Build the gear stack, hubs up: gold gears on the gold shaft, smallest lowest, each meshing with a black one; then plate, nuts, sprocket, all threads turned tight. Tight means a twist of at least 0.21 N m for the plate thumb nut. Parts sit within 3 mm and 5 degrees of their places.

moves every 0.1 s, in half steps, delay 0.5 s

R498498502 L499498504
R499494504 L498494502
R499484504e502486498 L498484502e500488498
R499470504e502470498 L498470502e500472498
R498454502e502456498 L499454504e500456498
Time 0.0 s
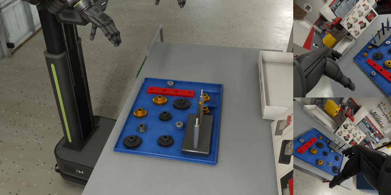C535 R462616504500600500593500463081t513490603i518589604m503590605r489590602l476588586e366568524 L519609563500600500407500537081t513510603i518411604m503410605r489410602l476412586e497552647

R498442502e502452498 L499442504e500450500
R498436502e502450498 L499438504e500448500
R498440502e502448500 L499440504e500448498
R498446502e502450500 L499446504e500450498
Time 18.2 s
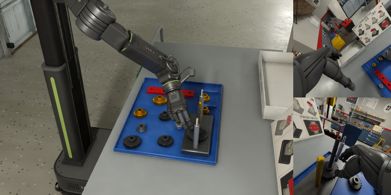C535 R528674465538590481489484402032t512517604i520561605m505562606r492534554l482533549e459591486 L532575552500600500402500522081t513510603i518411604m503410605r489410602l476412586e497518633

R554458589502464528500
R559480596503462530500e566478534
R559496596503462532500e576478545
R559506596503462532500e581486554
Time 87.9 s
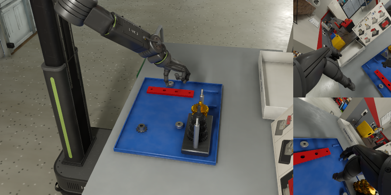C535 R522667516503600501593497536052t512507604i520571605m505571605r492534555l482533550e450575478 L532575552500600500402500522081t513510603i518411604m503410605r489410602l476412586e497518633

R488528552499436504500e546524533
R488530554498434502500e544534534
R490530554500436500500e537538533
R490530550500442500500e533546531
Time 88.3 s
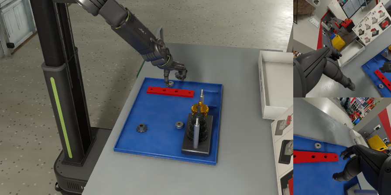C535 R521671522504600502579496561052t512507604i520571605m505571605r492534555l482533550e461570483 L532575552500600500402500522081t513510603i518411604m503410605r489410602l476412586e497518632

R492536538500456500500e520550525
R494540523500474500500e511554519
R496532511500488500500e506540513
Re501522506
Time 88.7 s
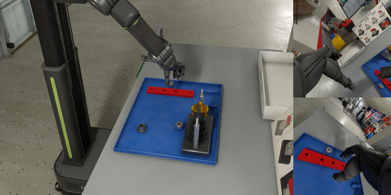C535 R520675530502600503552497585052t512507604i520571605m505571605r492534555l482533550e468573489 L532575552500600500402500522081t513510603i518411604m503410605r489410602l476412586e497518633

hold
hold
hold
R500510502
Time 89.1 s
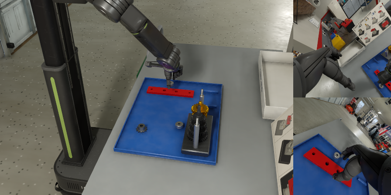C535 R518682538501600503524497597052t512507604i520571605m505571605r492534555l482533550e473582493 L532575552500600500402500522081t513510603i518411604m503410605r489410602l476412586e497518632

R500522502e495532505
R500528502
R498528500500502498500
R498524502
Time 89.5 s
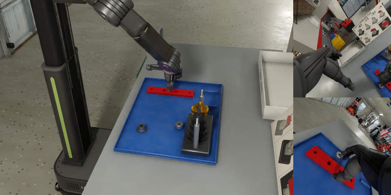C535 R518684538500600503523497597052t512507604i520571605m505571605r492534555l482533550e473584494 L532575552500600500402500522081t513510603i518411604m503410605r489410602l476412586e497518632

R498520502
R498512502
hold
R498500502
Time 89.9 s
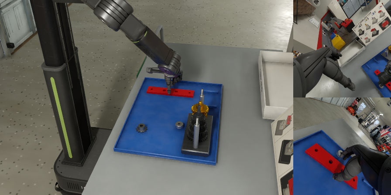C535 R519688538500600503523497597052t512507604i520571605m505571605r492534555l482533550e472588495 L532575552500600500402500522081t513510603i518411604m503410605r489410602l476412586e497518632

hold
hold
Rt500506500i500494500m501494500
Rt500512500i500489500m501489500
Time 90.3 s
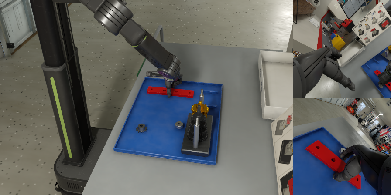C535 R519692538501600503523496597052t512507604i520571605m505571605r492534555l482533550e472592496 L532575552500600500402500522081t513510603i518411604m503410605r489410602l476412586e497518632

Rt500505500i499498500m500498500
Rt501515498i499493499m500494498r500500498l500500499
Rt502525493i499488497m499489496l501500498
Rt503532489i499484496m499485495r500500497
Rt503530490l501500498
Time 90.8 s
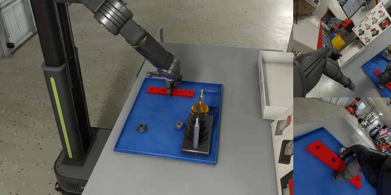C535 R519692538501600503523496597046t513510604i520568605m505568605r492534555l482533550e471592496 L532575552500600500402500522081t513510603i518411604m503410605r489410602l476412586e497518632

Rt503531489i498483496m500483495r500500498l501500498
Rr500500498
Rt503529490m500485495r500500498l500500498
Rt502527491i499485497m499486496r500500498l500500498
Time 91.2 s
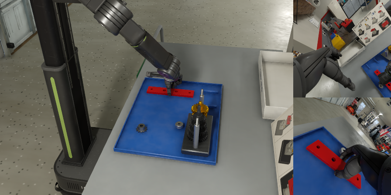C535 R519692538501600503523496597035t513517604i520564605m505564605r492534553l482533548e471592496 L532575552500600500402500522081t513510603i518411604m503410605r489410602l476412586e497518632

Rt502525492i499486497m499487496r500500498
Rt502523494i499487498m499488497r500500498l500501498e496510499
Rt502522494i499488498r500501498e483522493
Rm500489497e472532488
R498498502t502521494l500501499e466540489
Ri499489498m500490497r500501499e462544490
Rt501520495e461548494
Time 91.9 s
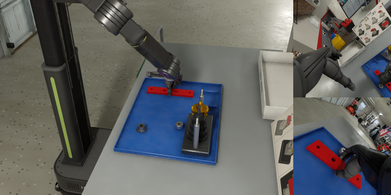C535 R519692538501600503523497597035t513517604i520563605m505564605r492533550l482533545e472592496 L532575552500600500402500522081t513510603i518411604m503410605r489410602l476412586e497518632

Rt501522495m500489497e461550498
Re462550502
Rt502523494i499488498r499501499e462552506
Re463556512
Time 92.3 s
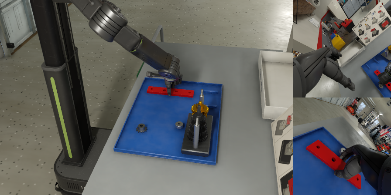C535 R519692538501600503523497597035t513516604i520563605m505563605r492534548l482534543e467596494 L532575552500600500402500522081t513510603i518411604m503410605r489410602l476412586e497518632

Re464558518
Re463558524
Re466558530
Re467558535
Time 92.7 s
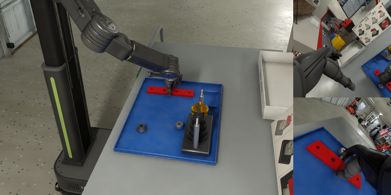C535 R519692538501600503523497597035t513516605i520563605m506564605r492535547l482535543e460605493 L532575552500600500402500522081t513510603i518411604m503410605r489410602l476412586e497518632

Re470560543
R498492502e477544534
R498480502e486520514
R499460492500506500500t502522494
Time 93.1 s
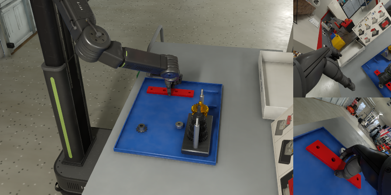C535 R519692538501600503523497597035t513516604i520563605m506564605r491536547l482535543e453615495 L532575552500600500402500522081t513510603i518411604m503410605r489410602l476412586e497518632

R501440480500516500500
R499420458500532500500
R498408438500546500500
R498402423500556500500
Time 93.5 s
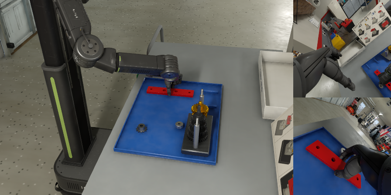C535 R518691538501600503523496597035t513516604i520563606m506564605r491536547l482535543e446625501 L532575552500600500402500522081t513510603i518411604m503410605r489410602l476412586e498518632

R501400417500560500500
R505406412500564500500
R512414409500566500500
R518426408500566500500
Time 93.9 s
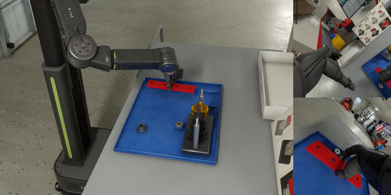C535 R519680532501600503536497593035t513516604i520563606m506564605r491536547l482535543e442622497 L532575552500600500402500522081t513510603i518411604m503410605r489410602l476412586e497518632

R524436407502564498500
R528448405500564498500
R534458404500566498500e503492495
R543466402500566498500e520544527
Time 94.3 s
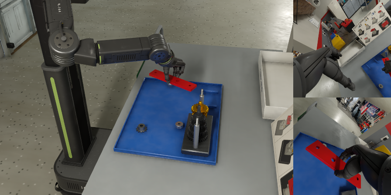C535 R519663516502600502569497572035t513516604i520563606m506564605r491536547l482535543e432613486 L532575552500600500402500522081t513510603i518411604m503410605r489410602l476412586e498518633

R549478401500566498500e545596568
R549490401498566500500e569612594
R544500404498564502500e586592600
R537510423498552502500e581558580
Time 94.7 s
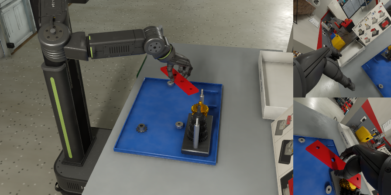C535 R524652499503600501592496539035t513516604i520563606m506564605r491536547l482535543e428605481 L532575552500600500402500522081t513510603i518411604m503410605r489410602l476412586e498518633

R527522449498536502500e562530557
R514522474498520500500e538514535
R505512491498510500500e519506517
hold
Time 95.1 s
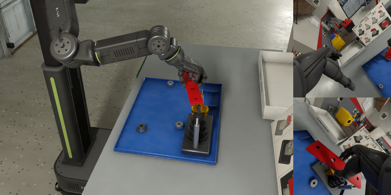C535 R533648479505600500600495498035t513516604i520563606m506564605r491536547l482535543e434617490 L532575552500600500402500522081t513510603i518411604m503410605r489410602l476412586e498518633

hold
hold
hold
hold
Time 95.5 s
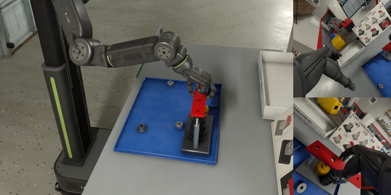C535 R538652470504600500597496477035t513516604i520563606m506564605r491536547l482535543e446625501 L532575552500600500402500522081t513510603i518411604m503410605r489410602l476412586e497518633

R498504502
R498512502500498502500t503521494m499490497
R499516504
R499514504
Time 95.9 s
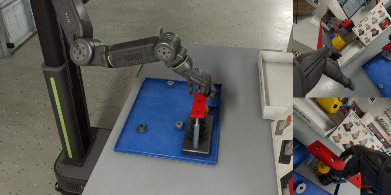C535 R538652470504600499597496476035t513516604i520563606m506564605r491536547l482535543e446626502 L532575552500600500402500522081t513510603i518411604m503410605r489410602l476412586e497518633

R499514504
R498512502t502523494i498488497m500489497
R498508502
hold
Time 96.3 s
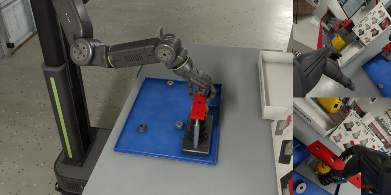C535 R538654470503600500597497477035t513516604i520563606m506564605r491536547l482535543e446626502 L532575552500600500402500522081t513510603i518411604m503410605r489410602l476412586e497518633

hold
hold
R496506503
R496516503
